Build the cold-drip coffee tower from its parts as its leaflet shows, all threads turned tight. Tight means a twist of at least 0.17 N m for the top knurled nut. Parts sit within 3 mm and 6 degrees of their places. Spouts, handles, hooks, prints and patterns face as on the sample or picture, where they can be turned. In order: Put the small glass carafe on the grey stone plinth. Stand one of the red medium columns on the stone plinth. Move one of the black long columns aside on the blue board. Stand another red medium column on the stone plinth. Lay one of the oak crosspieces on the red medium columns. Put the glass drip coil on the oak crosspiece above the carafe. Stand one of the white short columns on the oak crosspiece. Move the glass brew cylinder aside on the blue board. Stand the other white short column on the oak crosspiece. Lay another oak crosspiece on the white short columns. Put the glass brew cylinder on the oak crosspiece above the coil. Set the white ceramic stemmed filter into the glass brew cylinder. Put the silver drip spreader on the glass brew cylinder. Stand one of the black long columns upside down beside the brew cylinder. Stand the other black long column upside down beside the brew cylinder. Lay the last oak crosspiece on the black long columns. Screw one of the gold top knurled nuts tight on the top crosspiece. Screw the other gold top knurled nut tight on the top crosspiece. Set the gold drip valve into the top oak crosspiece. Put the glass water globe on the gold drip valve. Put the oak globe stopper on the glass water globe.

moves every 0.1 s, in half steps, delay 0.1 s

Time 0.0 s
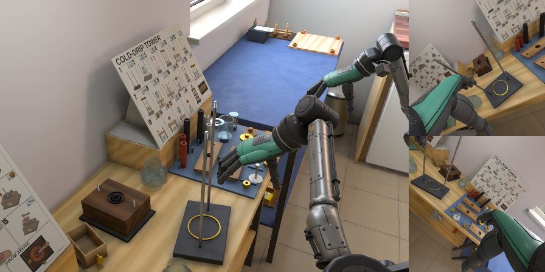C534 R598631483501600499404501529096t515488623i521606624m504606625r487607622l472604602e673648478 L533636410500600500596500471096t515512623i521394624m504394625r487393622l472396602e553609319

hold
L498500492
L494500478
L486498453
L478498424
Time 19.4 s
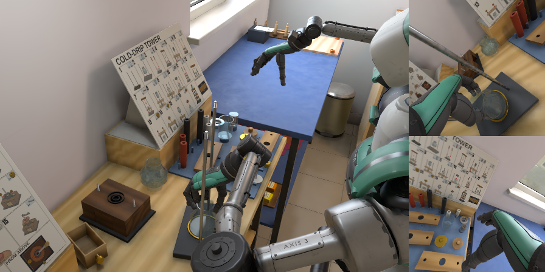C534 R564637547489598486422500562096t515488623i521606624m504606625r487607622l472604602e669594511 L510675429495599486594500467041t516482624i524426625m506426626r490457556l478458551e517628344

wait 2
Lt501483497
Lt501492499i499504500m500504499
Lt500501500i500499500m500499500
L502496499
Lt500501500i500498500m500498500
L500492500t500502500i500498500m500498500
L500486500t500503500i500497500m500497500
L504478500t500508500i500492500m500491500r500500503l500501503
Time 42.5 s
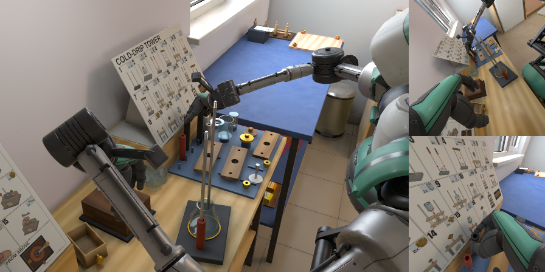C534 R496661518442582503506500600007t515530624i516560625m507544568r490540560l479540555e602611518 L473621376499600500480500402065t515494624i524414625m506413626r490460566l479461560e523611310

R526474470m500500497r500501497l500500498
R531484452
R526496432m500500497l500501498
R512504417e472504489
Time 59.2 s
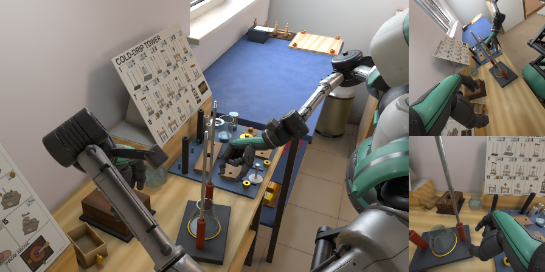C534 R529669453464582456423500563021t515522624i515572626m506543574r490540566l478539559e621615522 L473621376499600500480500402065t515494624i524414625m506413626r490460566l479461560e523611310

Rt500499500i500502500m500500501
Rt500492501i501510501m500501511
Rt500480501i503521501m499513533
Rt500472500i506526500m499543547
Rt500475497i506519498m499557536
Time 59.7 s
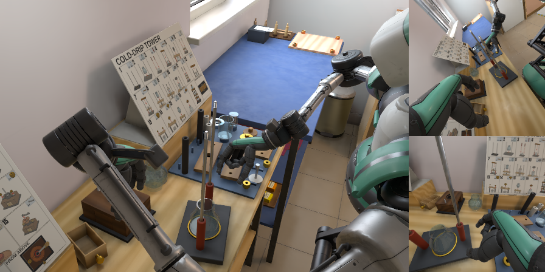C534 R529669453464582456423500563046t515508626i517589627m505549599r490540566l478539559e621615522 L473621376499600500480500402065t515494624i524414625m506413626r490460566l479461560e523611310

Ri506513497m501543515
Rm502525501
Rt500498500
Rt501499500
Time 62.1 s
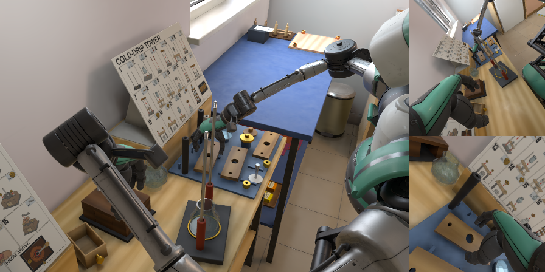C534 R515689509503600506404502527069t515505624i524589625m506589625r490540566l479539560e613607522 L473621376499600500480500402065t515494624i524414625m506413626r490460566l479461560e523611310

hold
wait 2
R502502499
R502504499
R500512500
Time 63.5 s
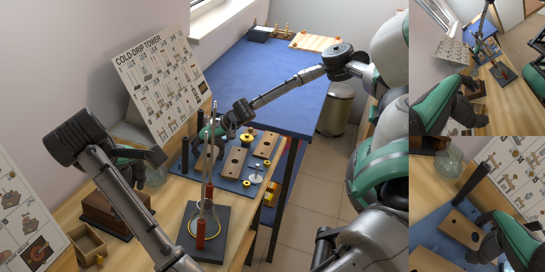C534 R515694509503600507404501527069t515505624i524589625m506589625r490540566l479539560e612610521 L473621376499600500480500402065t515494624i524414625m506413626r490460566l479461560e523611310

R500500500t500505500i500494500m500495500
R500502500
Ri500494500m500495500
Rt500504500i500495500m500495500
R500500500t500504500i500495500m500495500
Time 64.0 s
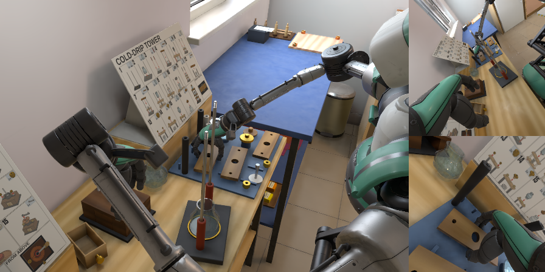C534 R515695509503600507404501527058t515510624i524582625m506584625r490540566l479539560e611610521 L473621376499600500480500402065t515494624i524414625m506413626r490460566l479461560e523611310

Rt500499500i500499500m500495500
Rt500501500m500499500
Rt501510499i499496500m500497499r500500498l500500499
Rt501520498i499491499m500493498r500500497l500500497
Rt501525497i499488499m500490498r500500497
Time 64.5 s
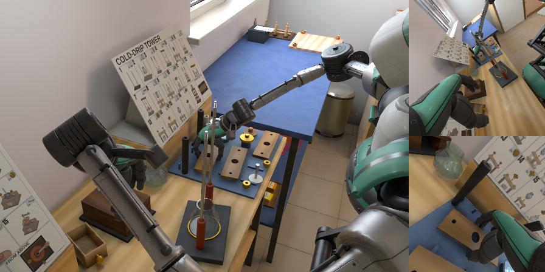C534 R515695509503600507404501527054t515511624i524580625m506580625r490540565l479539559e611610521 L473621376499600500480500402065t515494624i524414625m506413626r490460566l479461560e523611310

Rt501523497m500489498r500500497l501500497
R502496499t501524496i499486498m499487497r500500497
R502488499r500500497l501501498
R501472497t502524496r500500497l500500498
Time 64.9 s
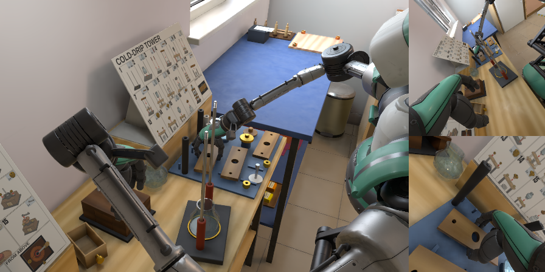C534 R515695509503600507404501527052t515512624i524580625m506580625r490540562l479540556e611610521 L473621376499600500480500402065t515494624i524414625m506413626r490460566l479461560e523611310

R500454493
R504434483i499487498m500488497r500501497l500500498e510470505
R505416473
R507402465
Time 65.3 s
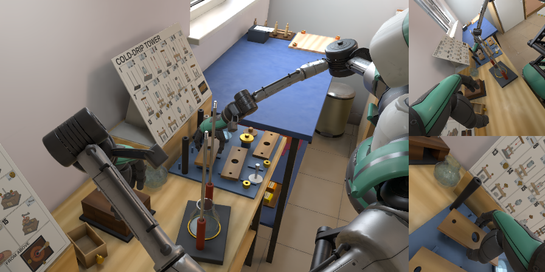C534 R516684507503600507404501527052t515512625i524579625m506580625r490541558l479540553e613606522 L473621376499600500480500402065t515494624i524414625m506413626r490460566l479461560e523611310

R508396460499498498500r499501498l500501499
R510392456
R509390454500498500500
R508390453r500502499l500501499e503462501
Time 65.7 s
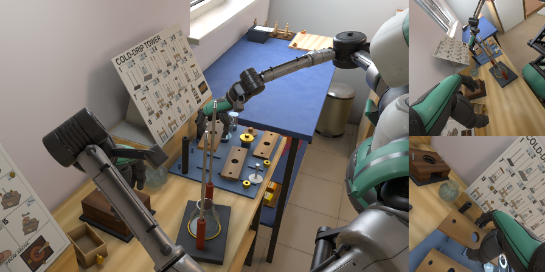C534 R517663498503600507404501526052t515512625i524579625m506580625r490542556l478541552e617600523 L473621376499600500480500402065t515494624i524414625m506413626r490460566l479461560e523611310

R509390454
R509388454499498498500
R509388454
R508390453
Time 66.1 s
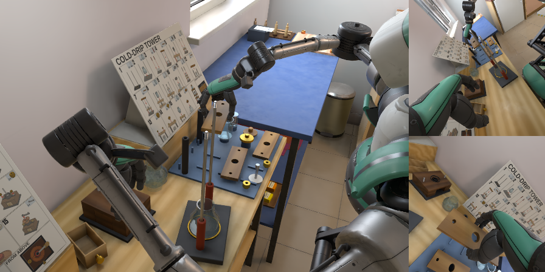C534 R519640489503600507403501525052t515512625i524579625m506580625r490543556l478542551e617593523 L473621376499600500480500402065t515494624i524414625m506413626r490460566l479461560e523611310

R508390453500498500500e478454488
R508390453
R509392450500498500500
R508404441499496498500
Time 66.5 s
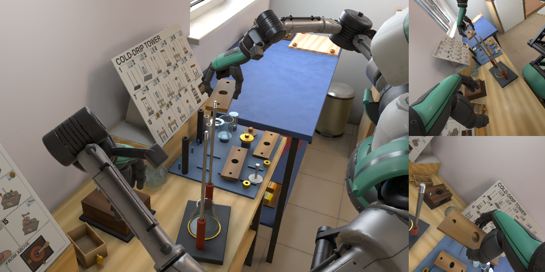C534 R521618479503600507403501524052t515512625i524579625m506580625r490543556l478542551e613584521 L473621376499600500480500402065t515494624i524414625m506413626r490460566l479461560e523611310

R504412431
R497430417500496500500e451450467
R490448405500494500500e444450460
R480470397500494500500e434458452
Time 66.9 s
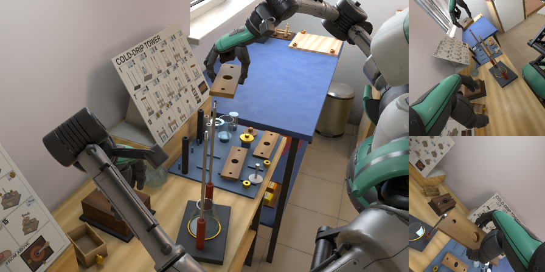C534 R522601464503600508402501522052t515512625i524579625m506580625r490543556l478542551e604575516 L473621376499600500480500402065t515494624i524414625m506413626r490460566l479461560e523611310

R473486392500494500500e428466446
R467498391e426470438
R465500395500496500500 L500498500
R470508410
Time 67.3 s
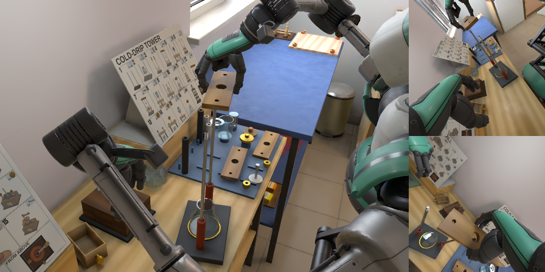C534 R516599442503600508402501518052t515512625i524579625m506580625r490543556l478542551e590567504 L473621376499600500480500402065t515494624i524414625m506413626r490460566l479461560e523611310

R476512428498498501500
R486514455498498501500
R493512478
R499508494
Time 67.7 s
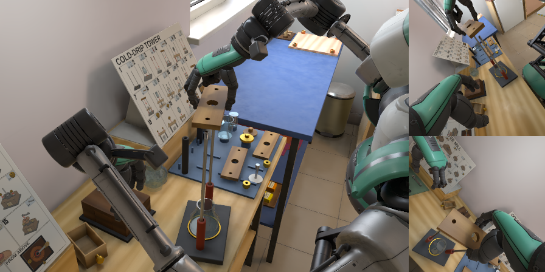C534 R511601429503600508401502517052t515512625i524579625m506580625r490543556l478542551e579565494 L473621376499600500480500402065t515494624i524414625m506413626r490460566l479461560e523611310

R501504497
hold
hold
hold
hold
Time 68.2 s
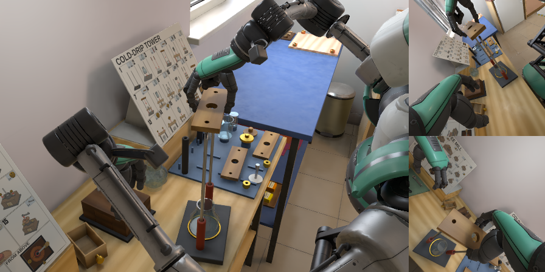C534 R511602428503600508401501517052t515512625i524579625m506580625r490543556l478542551e579566493 L473621376499600500480500402065t515494624i524414625m506413626r490460566l479461560e523611310

hold
R501502502
R500504500
R500508500
R500510500498500501500
R501510502
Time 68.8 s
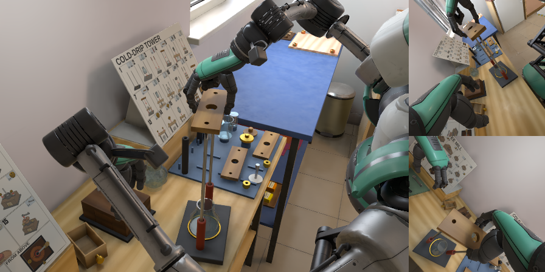C534 R511603429503600508401501516052t515512625i524579625m506580625r490543556l478542551e579566494 L473621376499600500480500402065t515494624i524414625m506413626r490460566l479461560e523611310

R501510502
R501510502
R502510499
R502510499
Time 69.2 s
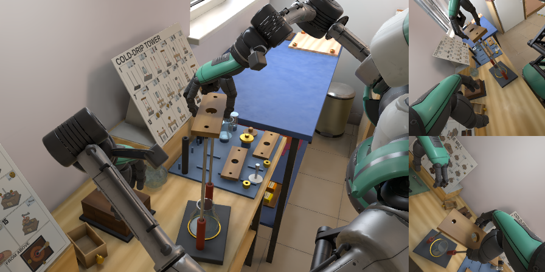C534 R511606429502600507401501516052t515512625i524579625m506580625r490543556l478542551e579568495 L473621376499600500480500402065t515494624i524414625m506413626r490460566l479461560e523611310

hold
R500502500
R500500500
hold
hold
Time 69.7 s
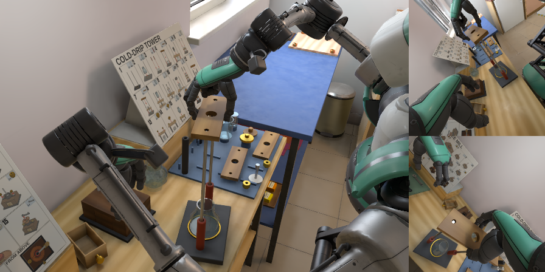C534 R511607429502600507401501517052t515512625i524579625m506580625r490543556l478542551e578568495 L473621376499600500480500402065t515494624i524414625m506413626r490460566l479461560e523611310

R500506500e503496501
R500514500
R501528502
R501542502
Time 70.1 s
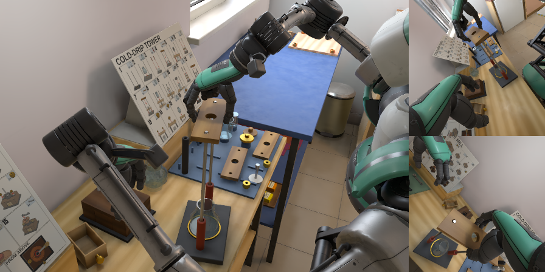C534 R511609429502600507401501516052t515512625i524579625m506580625r490543556l478542551e579568495 L473621376499600500480500402065t515494624i524414625m506413626r490460566l479461560e523611310

R500552500
R502558499
R502560499
R500560500t500524496m499489498e495516503
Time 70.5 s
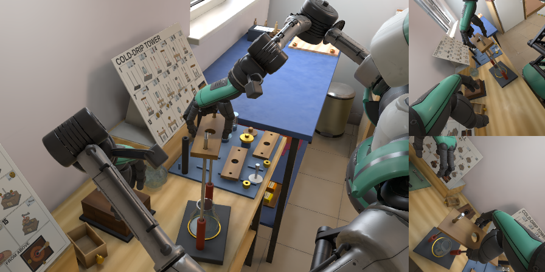C534 R511621429502600507401501517052t515512625i524579625m506580625r490543556l478542551e577572496 L473621376499600500480500402065t515494624i524414625m506413626r490460566l479461560e523611310

R500558500
R502558499
R502560499
R500560500
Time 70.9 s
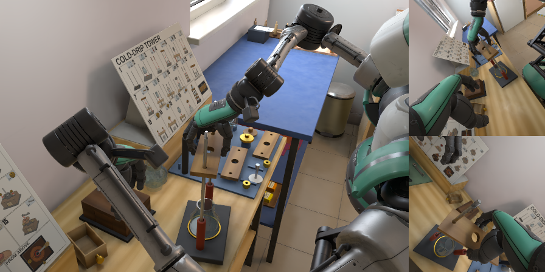C534 R511633429502600507401501517052t514512624i524579625m506580625r490543556l478542551e576576497 L473621376499600500480500402065t515494624i524414625m506413626r490460566l479461560e523611310

R500560500
R500560500
R502560499e491522496
R502558499e492522498
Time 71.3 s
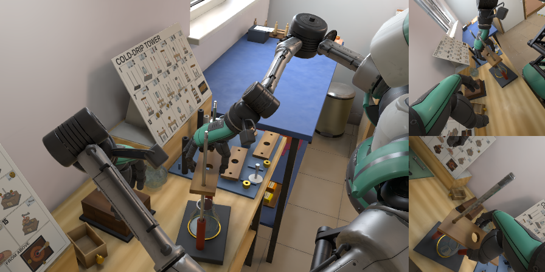C534 R511646429502600507401501517052t514512624i524579625m506580625r490543556l478542551e574583497 L473621376499600500480500402065t515494624i524414625m506413626r490460566l479461560e523611310

R500558500e491524496 Le501496497
R500560500e491528496
R500556500500500500500e491522494
R503556501
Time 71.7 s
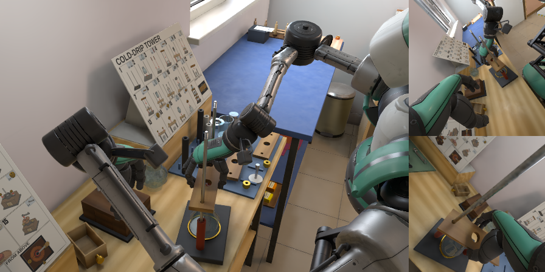C534 R511658429502600507401501517052t514512624i524579625m506580625r490543556l478542551e572587496 L473621376499600500480500402065t515494624i524414625m506413626r490460566l479461560e523611309

R500548500t502524496
R500540500
R500526500
R502514499
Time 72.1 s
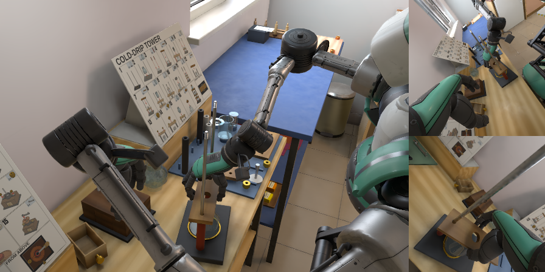C534 R511668429502600507401501517052t514512624i524579625m506580625r490543556l478542551e570593495 L473621376499600500480500402065t515494624i524414625m506413626r490460566l479461560e524610309

R502506499
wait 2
Rt502518497i499490499m500491498
Rt501506500i500497500m500497500
R501498502t500499500i500501500m500501500
R501496502i500501500
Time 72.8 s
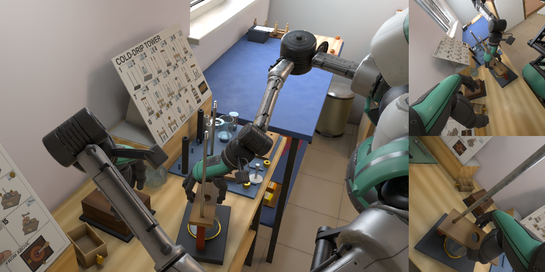C534 R511669429502600507401501517053t514512624i523580625m506580625r490543556l478542551e570594495 L473621376499600500480500402065t515494624i524414625m506413626r490460566l479461560e524610309

R500492500t500499500i500502500m500502500
R502488499t500498500i500502500m500502500
R506478499t500495500i500505500m500506500r500499501l500499501
R515472498t500494500i500506500m500507500r500499502
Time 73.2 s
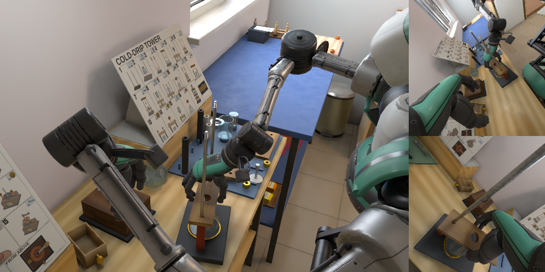C534 R511668429502600507401501517058t514509625i524582625m506582626r490543556l478542551e570593495 L473621376499600500480500402065t515494624i524414625m506413626r490460566l479461560e524610309

R535472495t500496500i500505500r500498506l501498505
R554476492t500499500r500499504l501499503e511480510
R560480491r500499507l501498504e510482508
R556488491r500499505l500499504e508490509
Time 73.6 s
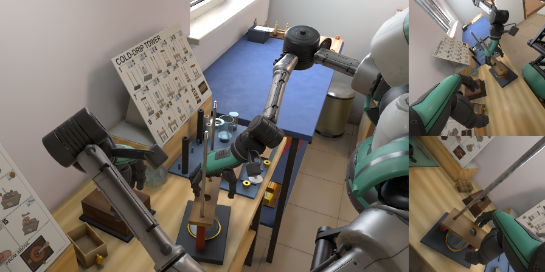C534 R518662428502600507401501517069t514504625i524588625m506589626r490541561l478540555e572590497 L473621376499600500480500402065t515494624i524414625m506413626r490460566l479461560e524610309

R536494494t501500500r500499503e504494502
R517498497r500500502l501500502
R506498499r500500501l501500501
hold
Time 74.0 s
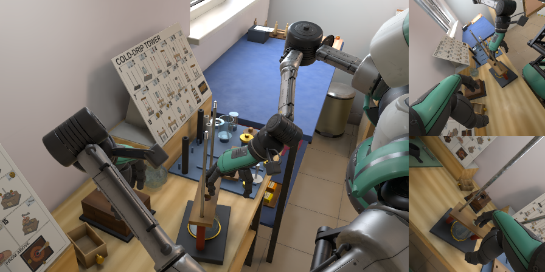C534 R526660426502600507401500517069t515505625i524588625m506589626r490540565l478539559e573588498 L473620376499600500480500402065t515494624i524414625m506413626r490460566l479461560e523610309

hold
hold
R504496502500504500500t500504500i500495500m500495500
R510494505502508499500
R521488511503514498500t500504500i500495500m500495500
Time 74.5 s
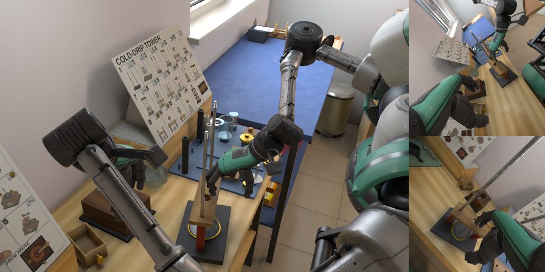C534 R526660427502600507402501517068t515505625i524587625m506588626r490540566l479539559e573588498 L473621376499600500480500402065t515494624i524414625m506413626r490460566l479461560e523610309

R529484517506520499500t500504500i500497500m500496500
R531482535506524499500t500504500
R524482553506522499500t500502500
R512486575503516498500t500509500i500494500m500495499r500500498l500501499
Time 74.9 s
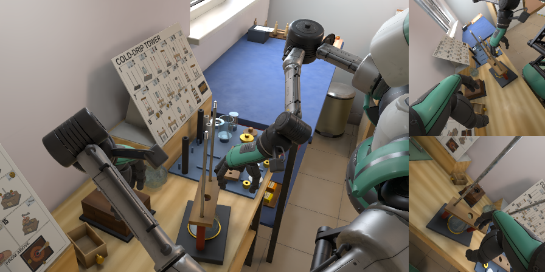C534 R532658431504599510405501530057t515511625i524582625m506582626r490540566l479539559e574587499 L473621376499600500480500402065t515494624i524414625m506413626r490460566l479461560e524610309

R499490593502508499500t500501500i500499500m500499500r499500500l500501500e568492559
R491492607502504499500m500501500r500500501l500500501e583494564
R487492612r500500501e588500558
R486492613e591506551
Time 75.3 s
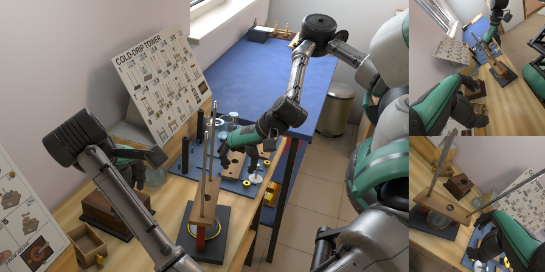C534 R532655449506599511407501538051t515514625i524580625m506580625r490540566l479539559e587585510 L473621376499600500480500402065t515494624i524414625m506413626r490460566l479461560e523611309

R483490612e591506544
R486494613500502500500e586508536
R486492613e578510527
R486494613e572514521
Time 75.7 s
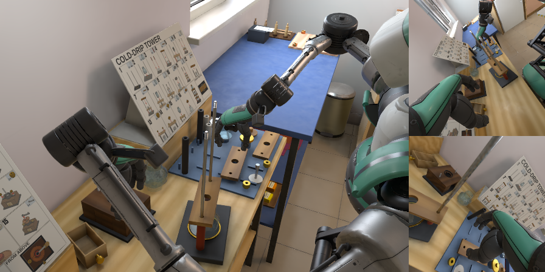C534 R529654472506599511408502538054t515512625i524581625m506581625r490540566l479539560e606587519 L473620376499600500480500402065t515494624i524414625m506413626r490460566l479461560e523610309

R486494613e563514515
R486494613e554512511
R486492613501502502500e542510507
R486494613e534510505
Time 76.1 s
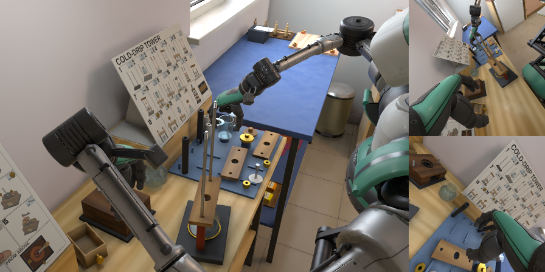C534 R526653495507599510408502538054t515512625i524581625m506581625r490540566l479539560e619589523 L473621376499600500480500402065t515494624i524414625m506413626r490460566l479461560e524610309

R487496612e525508503
R492504609
R500514606
R510528602
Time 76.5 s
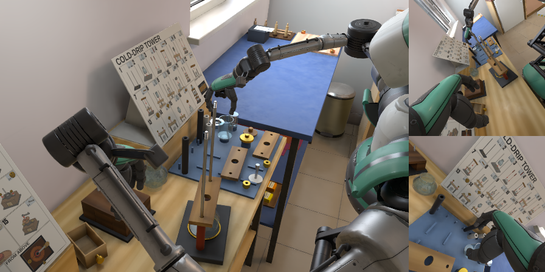C534 R523652518507599510408502539054t515512625i524581625m506581625r490540566l479539560e625591523 L473621376499600500480500402065t515494624i524414625m506413626r490460566l479461560e523611309

R522538599503502501500
R533546595
R540550590
R545552587500500500500e528510499
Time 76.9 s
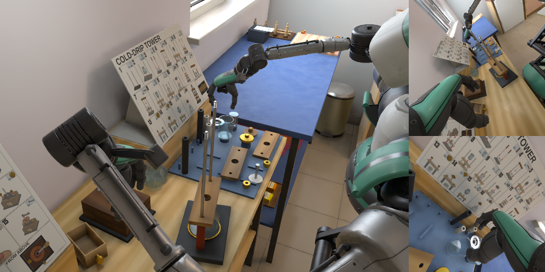C534 R527660539507599511408502540054t515512625i524581625m506581625r490540566l479539560e630595524 L473621376499600500480500402065t515494624i524414625m506413626r490460566l479461560e523611309

R546552582
R539548570
R531546554
R520534535
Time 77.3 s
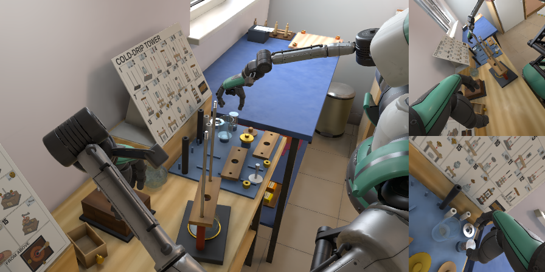C534 R536671555507599510408502539054t515512625i524581625m506581625r490540566l479539560e634598524 L473621376499600500480500402065t515494624i524414625m506413626r490460566l479461560e523610309

R511526517
R503514505
R503506501
hold
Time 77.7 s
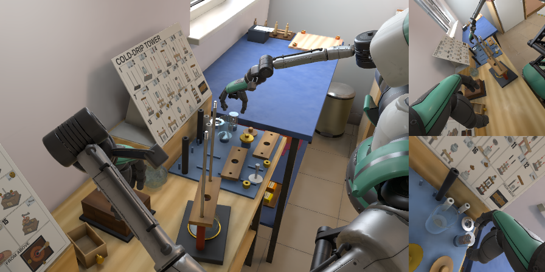C534 R538677560507599510408502539054t515512625i524581625m506581625r490540566l479539560e634599524 L473621376499600500480500402065t515494624i524414625m506413626r490460566l479461560e523610309

R500500500
hold
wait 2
R502502499
R501506497
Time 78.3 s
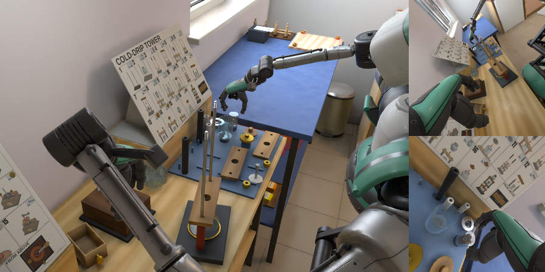C534 R538677560506599510408502540054t515512625i524581625m506581625r490540566l479539560e634599524 L473621376499600500480500402065t515494624i524414625m506413626r490460566l479461560e523610309

R501514497503500501500
R499520498
R500526500
R500524500
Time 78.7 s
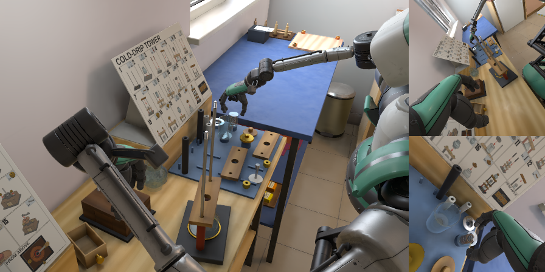C534 R538679560506599511408501540054t515512625i524581625m506581625r490540566l479539560e634600524 L473621376499600500480500402065t515494624i524414625m506413626r490460566l479461560e523610309

R500516500
R500508500
hold
hold
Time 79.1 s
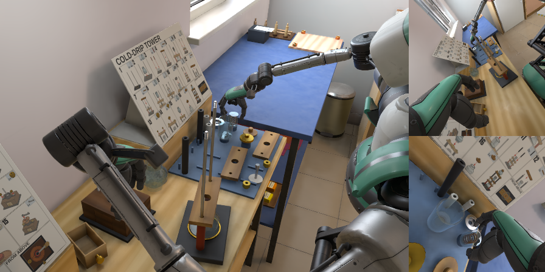C534 R538683560506599511408501540054t515512625i524581625m506581625r490540566l479539560e632601524 L473621376499600500480500402065t515494624i524414625m506413626r490460566l479461560e523610309

hold
R500500500t500505500i500495500m500495500
R500502500
Rt500505500i500495500m500495500
R502502499t500504500i500495500m500495500
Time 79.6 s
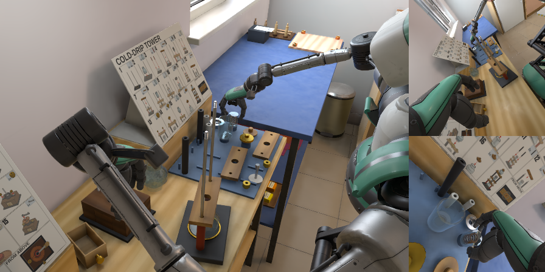C534 R538684560506599511408501540045t515516625i524576625m506577625r490540566l479539560e632601524 L473621376499600500480500402065t515494624i524414625m506413626r490460566l479461560e523610309

Rt500504500i500495500m500495500
Rt500504500i500495500m500495500
Rt500505500i500495500m501495500
Rt500505500i500495500m501495500
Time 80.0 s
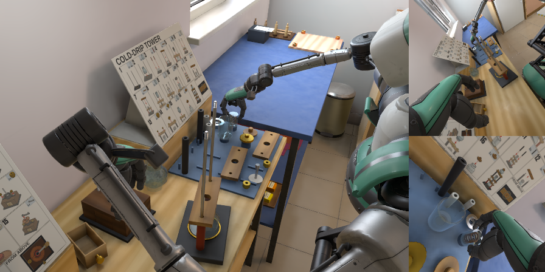C534 R539684560506599511408501540035t515520625i524571626m506571625r490540566l479539560e632601524 L473621376499600500480500402065t515494624i524414625m506413626r490460566l479461560e523610309

Rt499500500i500499500m500495500
Rt500506499i500497499m500498499l500500499
Rt501513497i499495498m500497498r500500497l500500498
R500496500i499495499l501500497
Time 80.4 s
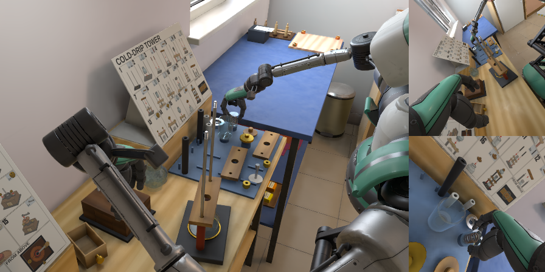C534 R539684560506599511408501540033t515521625i524569625m506569626r490540566l478539559e632601524 L473621376499600500480500402065t515494624i524414625m506413626r490460566l479461560e523610309

R500488500m500496498r500500497l501501497
R500476500t501510498m499495498r500500497
R499466498i499493498r500500497l501501498
R497454492t501510498r500500497l500500498
